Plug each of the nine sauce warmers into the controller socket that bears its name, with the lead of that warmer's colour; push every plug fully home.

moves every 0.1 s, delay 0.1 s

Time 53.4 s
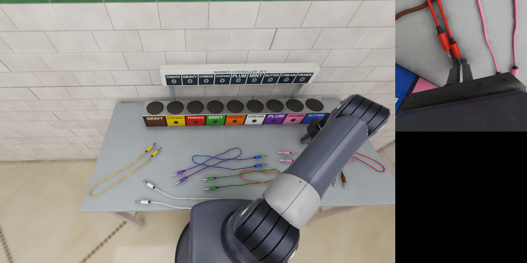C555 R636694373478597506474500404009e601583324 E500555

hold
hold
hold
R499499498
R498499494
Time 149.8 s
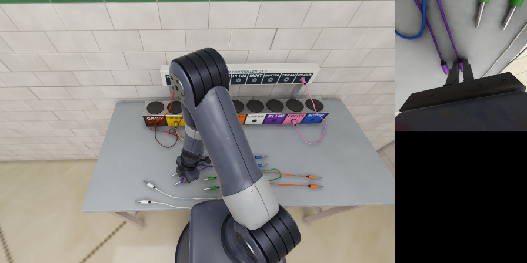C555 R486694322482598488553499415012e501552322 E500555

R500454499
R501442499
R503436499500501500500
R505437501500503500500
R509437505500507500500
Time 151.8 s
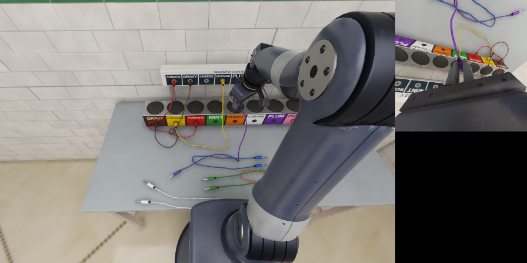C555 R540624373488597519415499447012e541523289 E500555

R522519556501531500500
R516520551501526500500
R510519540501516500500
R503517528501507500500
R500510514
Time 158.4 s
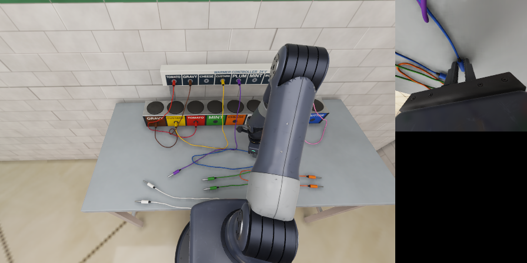C555 R572694354521597491538500592013e554556335 E500555

hold
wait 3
R501489499
R501473499
R500456499
R500445499
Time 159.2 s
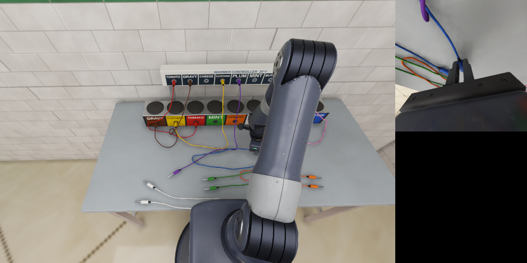C555 R572683354521597491538500592012e553547327 E500555

R500440499500499500500
R500437501500496500500
R502439503499489500500
R504438506499482500500
R506439510500473500500
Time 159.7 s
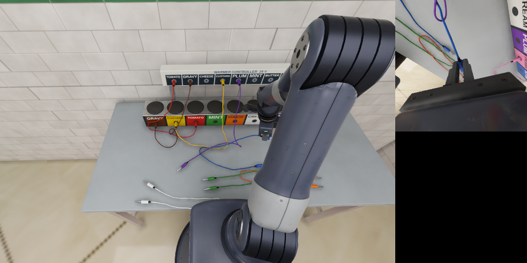C555 R573653356522597494527500596012e548532309 E500555

R507441513500465500500
R509448517500460500500
R510454521500457500500
R514465526499457500500
R516478531499457500500
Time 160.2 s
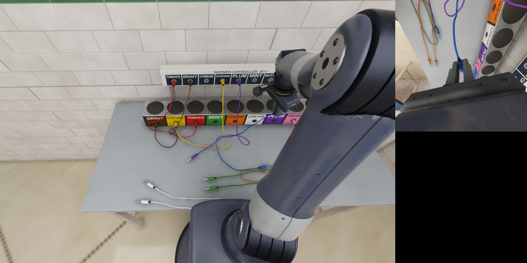C555 R578624365521597509459500591012e546524290 E500555

R520493539500456500500
R522505545501456500500
R521515548501457500500
R517520547501458499500
R510524543500464499500
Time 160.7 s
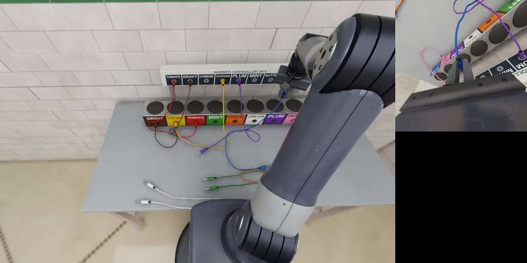C555 R588625388507598521406500533012e554530303 E500555

R505525539500471500500
R502522532501483500500
R500516522501493500500
R499508511
hold
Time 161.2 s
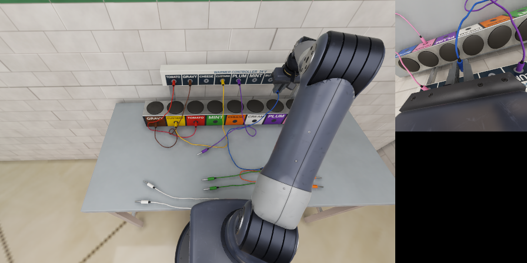C555 R590637405499598522400500498012e561544321 E500555

hold
R500500498
hold
hold
hold
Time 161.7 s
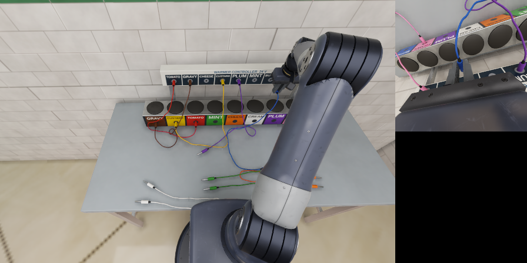C555 R590637405499597522400500498012e561544321 E500555

hold
hold
hold
R500502506
R500505512
R500506515
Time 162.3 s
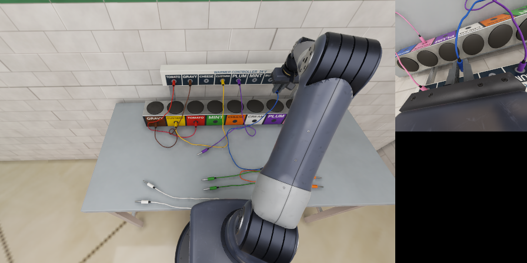C555 R590637407499597522400500498012e562545322 E500555

R500504515
R500502513
R499500510
R499499510
R500499511501500500500
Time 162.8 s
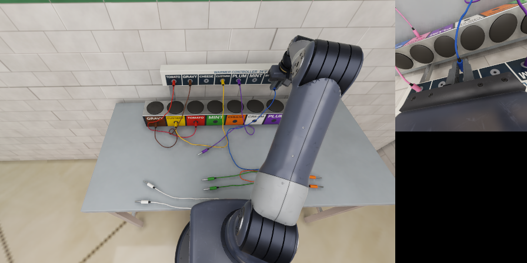C555 R590639414499598522400500498012e562551327 E500555

R500499512
R499499514502500500500
R499499514502500500500
R500499514503500500500
R500499516503500500500
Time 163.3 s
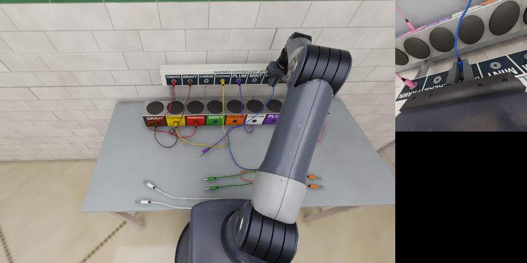C555 R590639421499597523400500498012e563555332 E500555

R500499519504500500500
R500498516
R500499512505500499500
hold
hold
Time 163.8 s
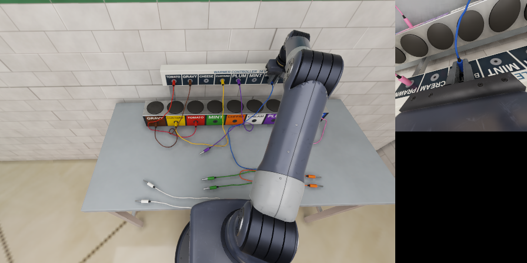C555 R590639425499597523400500498012e563559335 E500555

R500499507
R500499502505500500516
hold
R499499502
hold
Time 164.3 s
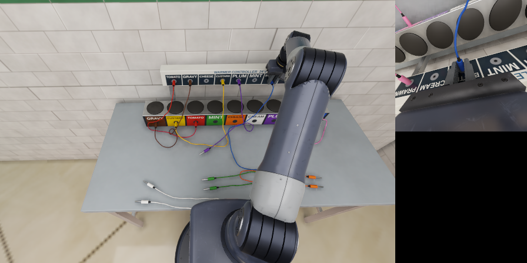C555 R590639424500597525400500498021e563557333 E500555

R501496497
R501486493
R500477485
R500477467
R498485451500498500500
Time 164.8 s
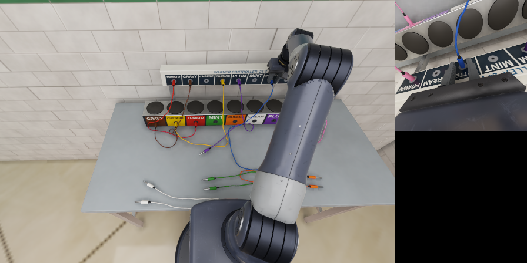C555 R590633420500596527400500498028e562549326 E500555

R485497445499489500500
R470508447498479500500
R455517457497469499500
R446523466497463499500
R443526470497460499500
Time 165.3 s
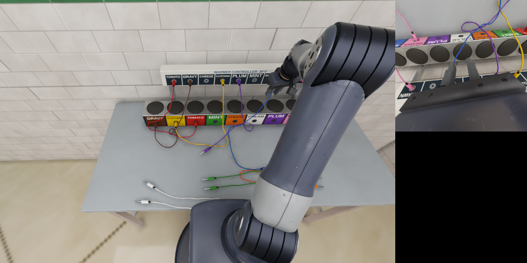C555 R575636394491597523407501462028e555535312 E500555

R443525469497459498500
R444524470498460498500
R444525469498460498500
R446527470498460498500
R447529470499459498500
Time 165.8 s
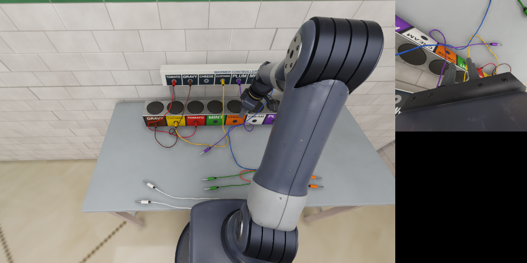C555 R547649379484598510452501412028e546534312 E500555

R450534472500459498500
R455539474500459498500
R460546477500459499500
R466546481500463500500
R475538485500471500500
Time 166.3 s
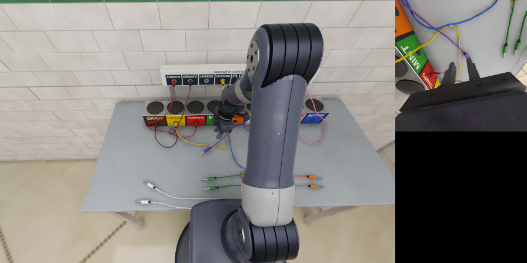C555 R520672364486599495534500406028e531543324 E500555

R483527490500479500500
R492514495500489501500
R498504498500497501500
hold
hold
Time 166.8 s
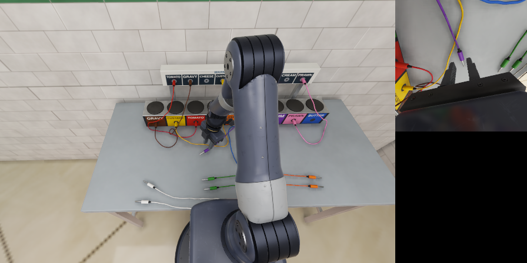C555 R513682360487599491558500418028e527548328 E500555

hold
hold
R502499499
hold
R501499500
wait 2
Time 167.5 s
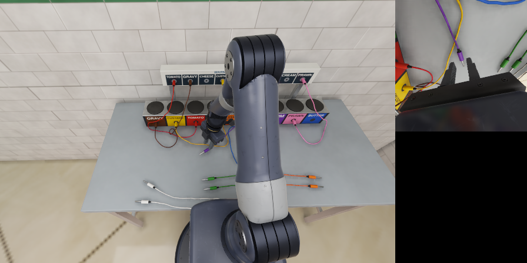C555 R513682360487599491557500418028e527548328 E500555

R499511498
R498522498500501500500
R499526499
R500523499
R500516499
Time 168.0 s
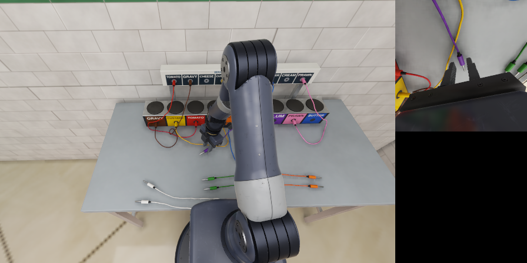C555 R513689360487599491557499418028e526553333 E500555

R500508499
hold
hold
R501501499501500500472
hold
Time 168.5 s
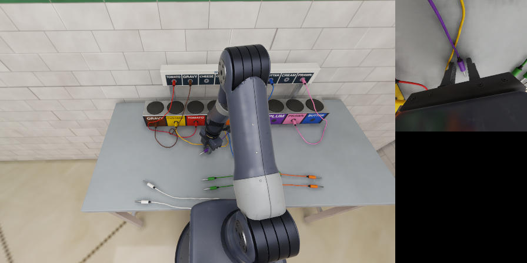C555 R513694360487599491557500418028e525557335 E500555

hold
hold
hold
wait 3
R499487500
R500472500500501500500
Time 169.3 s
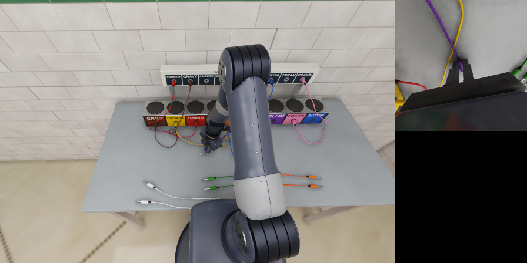C555 R513694360488599491557500418012e525556335 E500555

R503462498500502500500
R507458496500505500500
R519455491499514500500
R532454486499524500500
R542458484500530501500
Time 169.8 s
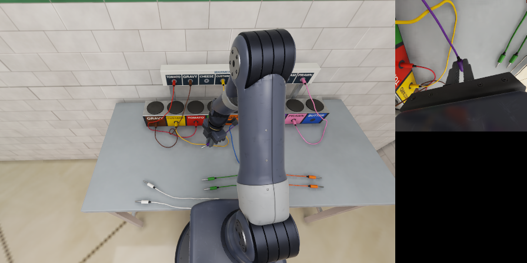C555 R517674358487599493547500412012e530542322 E500555

R548463486500535500500
R556475491500538500500
R561487497500539500500
R564498502499539500500
R565506506499538499500
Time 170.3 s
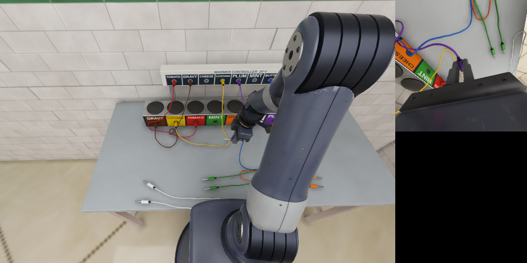C555 R543658353484599503483501401012e545530305 E500555

R564512509500537499500
R564515511500537499500
R563518513500536499500
R562520515500536499500
R559523520500537499500
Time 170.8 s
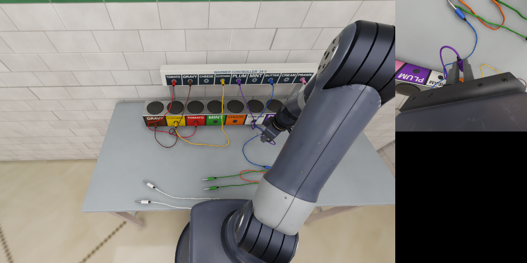C555 R580665358490599513420500440012e565537311 E500555

R554525526500536500500
R544528533500532500500
R532529536500527499500
R518526532500516499500
R507520525501507499500
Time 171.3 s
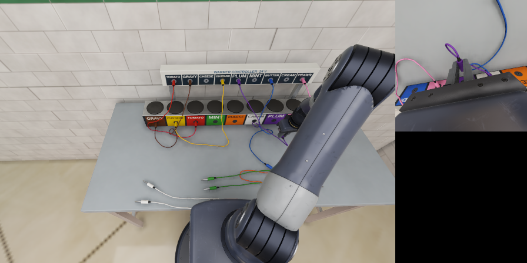C555 R604679374499599515400500495012e577554324 E500555

R500511514
R499503504
hold
hold
hold
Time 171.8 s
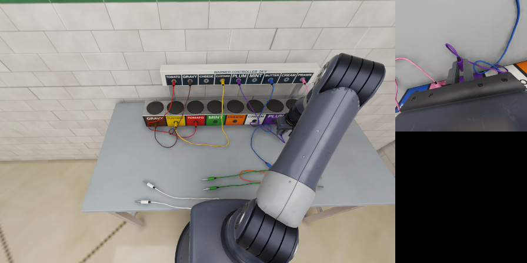C555 R605683379500599516400500498012e577557326 E500555

hold
hold
R499504507
R498509514
R498510517500500501500
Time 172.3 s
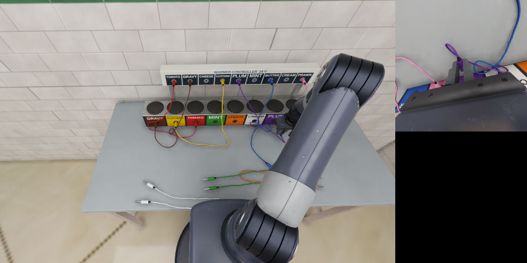C555 R605684381500599516400500498012e577560328 E500555

R499507516
R499503514
R499500512
R499499511
R500499510
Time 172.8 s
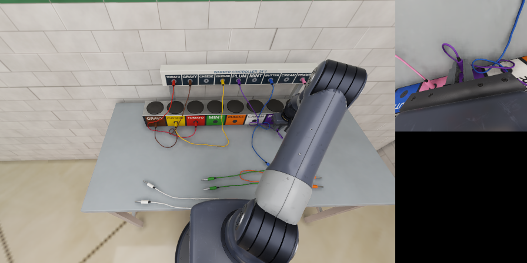C555 R604687389499599516400500498012e577564332 E500555

R500499511501500500500
R499499513
R499500514502500500500
R499499515
R499499516503500500500
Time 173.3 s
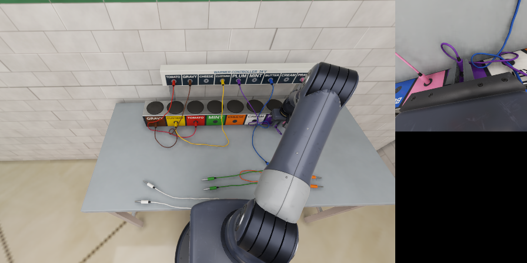C555 R604687395499599517400500498012e576568334 E500555

R499499517
R499499512503499500500
hold
hold
R500498506
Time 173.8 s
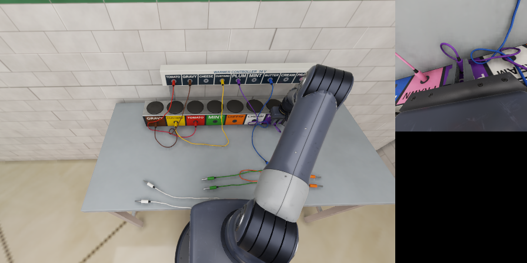C555 R604687399499598518400499498012e576570336 E500555

R500498503503500499516
R500498502
R499499501
hold
R500497497
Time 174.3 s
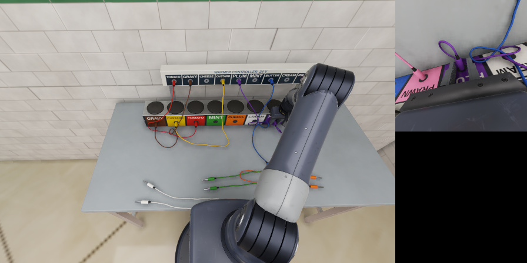C555 R604687399500598520400500498028e576569335 E500555

R500486493
R500475486
R501470469
R501470453500501500500
R500473445500507500500
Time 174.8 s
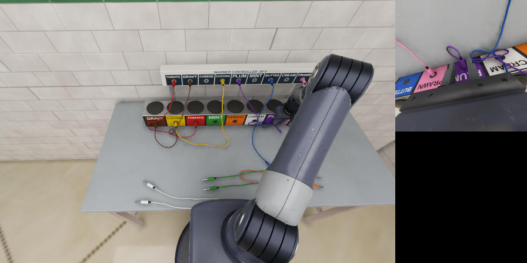C555 R604675386500598520400500498028e575555325 E500555

R498478444499514500500
R494487454499526501500
R490494466498537501500
R488499474498543501500
R488501478498545501500
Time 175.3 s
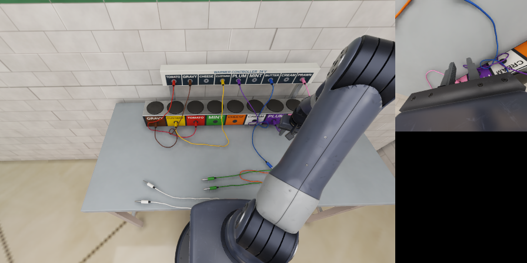C555 R601669366508598517409500542028e571542314 E500555

R488502478499547501500
R487502478499547501500
R487503479499546501500
R487504479499547501500
R488506480500547501500
